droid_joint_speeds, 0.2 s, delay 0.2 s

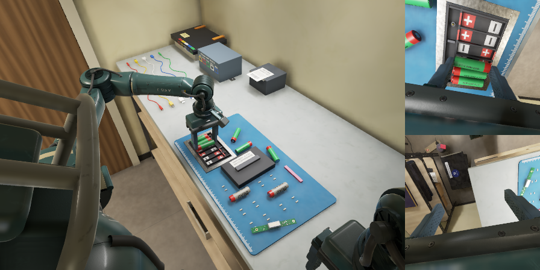R joints 137 50 -106 112 -55 98 -120, 362 -205 239, 0 0 -100, 0 100 0, 110. L joints 109 64 -114 100 -81 86 -57, 439 353 40, -8 0 -100, -100 0 8, 64. Torso joints 316. Base. Camera 190 -206 634, 29 68 -68, 87 -48 -10

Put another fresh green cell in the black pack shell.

[-0.01, -0.01, 0.00, -0.01, 0.00, 0.00, 0.00, 0.00, -0.07, 0.04, -0.02, 0.04, -0.07, -0.12, 0.01, 0.51, 0.000, 0.000, 0.000, 0.00]
